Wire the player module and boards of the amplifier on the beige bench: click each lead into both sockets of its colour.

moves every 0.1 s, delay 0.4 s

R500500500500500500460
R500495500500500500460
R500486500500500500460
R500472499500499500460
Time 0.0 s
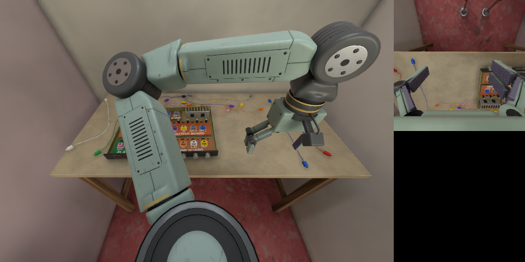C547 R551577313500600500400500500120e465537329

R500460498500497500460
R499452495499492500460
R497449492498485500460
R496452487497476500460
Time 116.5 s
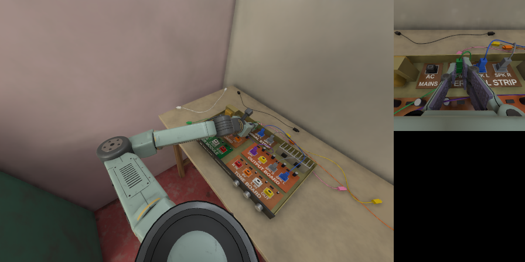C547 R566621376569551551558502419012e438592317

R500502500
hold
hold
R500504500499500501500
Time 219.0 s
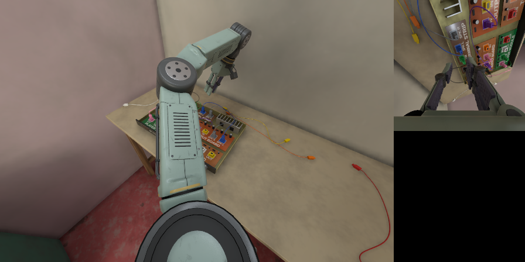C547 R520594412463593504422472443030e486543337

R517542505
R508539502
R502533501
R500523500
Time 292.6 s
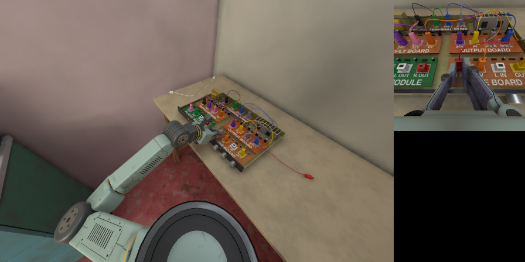C547 R522621365565556551561503421012e421613273

R497495496496500505500
R494488495495500507500
R493480494494500508500
R495471495494500508500
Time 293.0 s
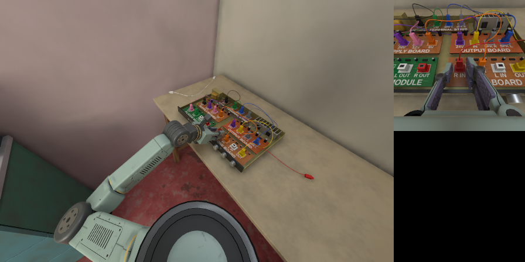C547 R522620365565556551561503421030e421613273

R500464495495498507500
R510460494494494509500
R520461490491489513500
R533469485485483518500
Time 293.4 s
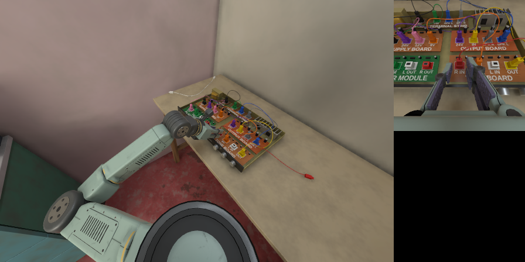C547 R520614363559566547561503420030e418604278

R542478482481477521500
R549488480477472521500
R552494478474468519500
R554497477472466515500
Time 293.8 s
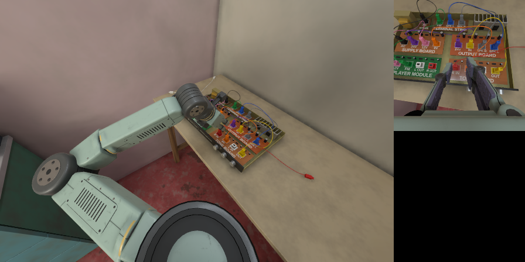C547 R525598360541580544569504428030e419580294

R552499477473466510500
R551500477474466504500
R550501477475466500500
R548501476477465497500
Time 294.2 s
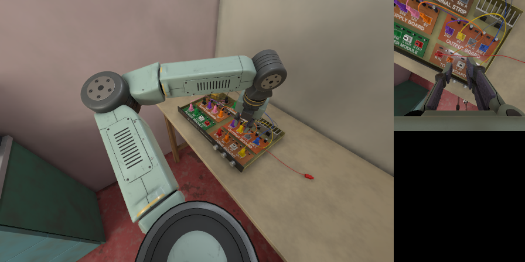C547 R546593351501598520591507460030e451545325

R545502476481466494500
R544502476484466491500
R544502475486466490500
R544502473489466488500
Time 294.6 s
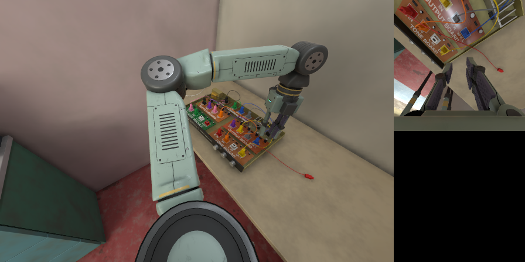C547 R567593341495598480600506506030e480541336

R543504472492466488500
R540512473495468489500
R536522475497472490500e495496498
R529532479499478492500e500497499
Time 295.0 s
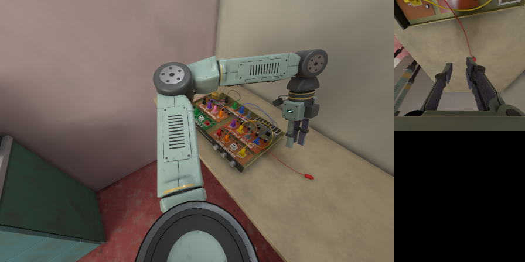C547 R586594330520590462585503552030e485546338

R520538485500484494500
R511540491501491496500
R504537496501496497500
R501530498
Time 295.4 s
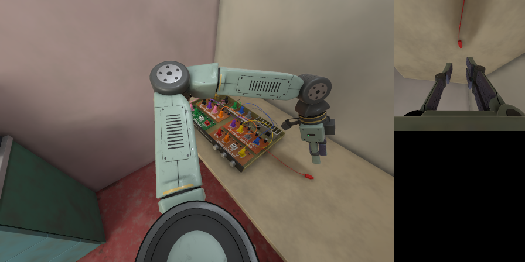C547 R602600320547583471555498583030e483545338

R500521499
R499510500
R499503500500500500500
hold
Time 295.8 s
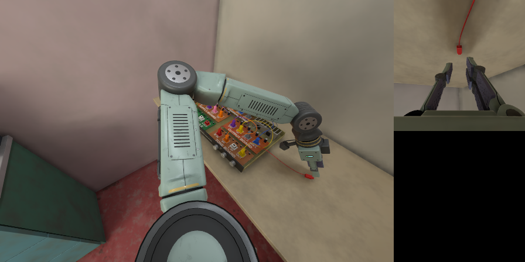C547 R607616316554581477545496589030e486545338

hold
R500502500500499501500
R501504500500498503500
R502506501499498504500
R502508501499498504500
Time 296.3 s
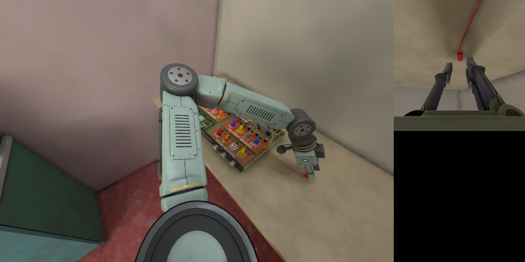C547 R607620316554581477545496589030e487547339

R501509500499498503500
R501509500499498502500
R501507500
R500505500500500501500
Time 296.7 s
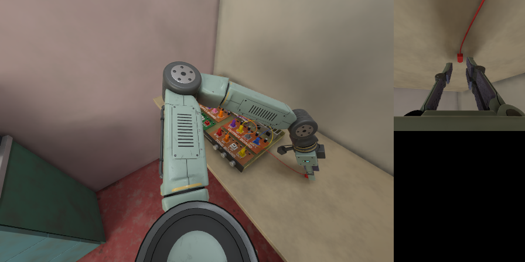C547 R607622316552583478543497590030e489546339

hold
hold
R500502500500500500470
hold
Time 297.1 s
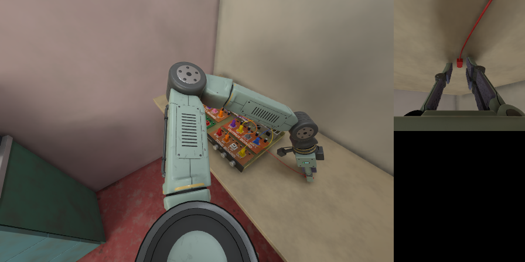C547 R608625316549584478541500591030e492546339

hold
hold
R499501499
hold
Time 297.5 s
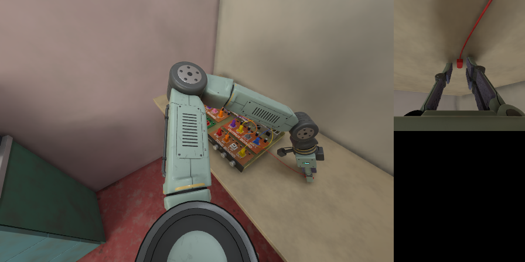C547 R608625316549584478541500591030e492546339

hold
hold
hold
hold
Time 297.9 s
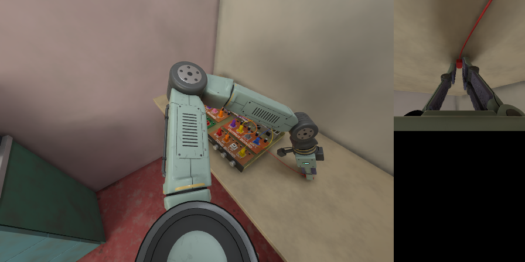C547 R608625316549584478541500591013e492546339

hold
hold
R500492500
R500481500
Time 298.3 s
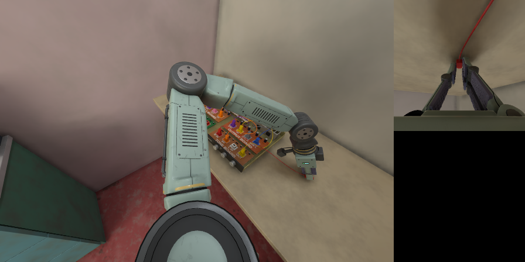C547 R608625316549584478541500591012e492546339

R498467502502502499500e491489496
R494457504506505498500e485485493
R485451509513511495500e473483490
R476451514521518492500e461494490
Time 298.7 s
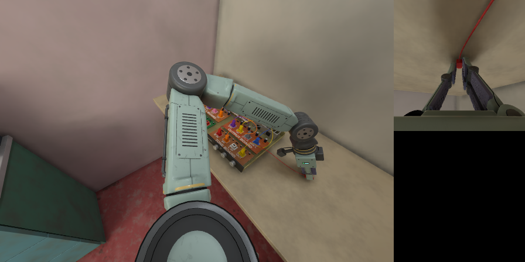C547 R607625316549584478541500591012e492546339

R465459522531526490500e448507490
R457469529538531490500e440511484
R450482534543533492500e435512477
R448494534544532496500e436517474
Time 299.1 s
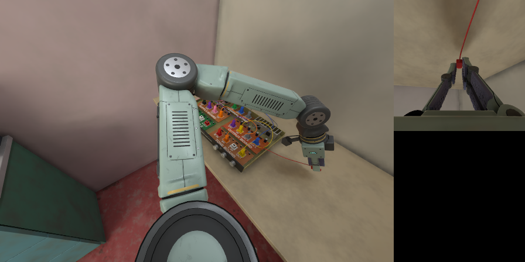C547 R604608318550585483548490587012e485539336

R446500535544530499500e438520468
R446501536541527501500e442522463
R446502536539524504500
R448502535536522506500
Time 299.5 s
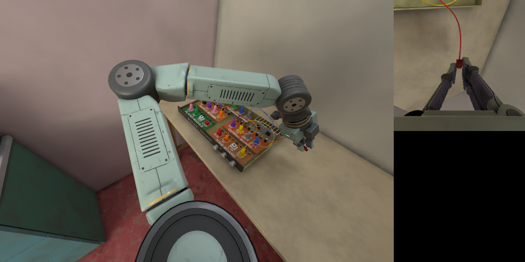C547 R587594330559581503572446544012e461542329

R448501536533519507500
R448501537530516507500
R448502537527514507500
R448501536525512508500
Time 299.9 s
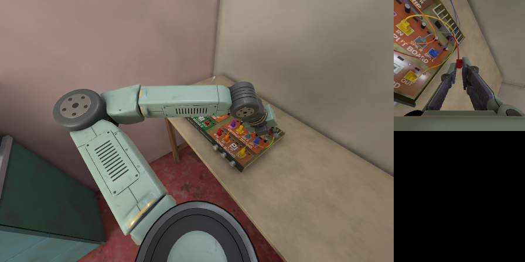C547 R564594345564572526576440475012e435552314

R446501538522510508500
R448501537519508507500
R452503534515506505500
R456506531511504505500
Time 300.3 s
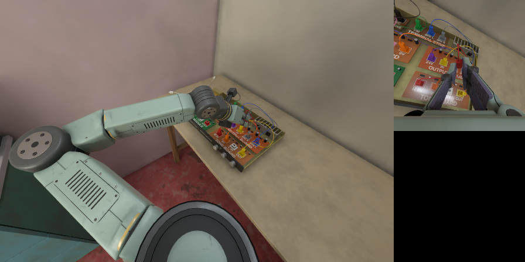C547 R542594360566564540570468436012e420563296

R466515525507503503500
R477523518505502502500
R487530510
R494531504501500501500
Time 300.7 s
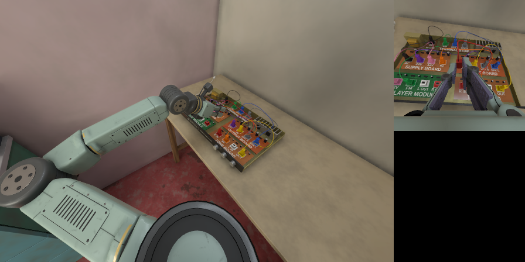C547 R520595375566557549563494422012e414574284

R498526501
R499519500
R500510500
hold
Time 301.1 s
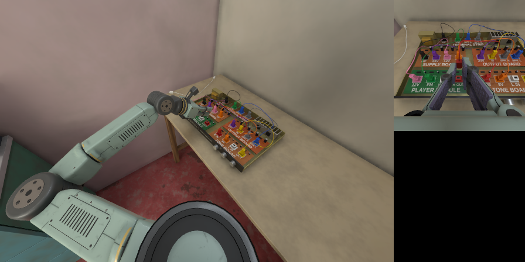C547 R509604383566555551560502420012e414584281

hold
hold
R500503499501500499500
R500507499
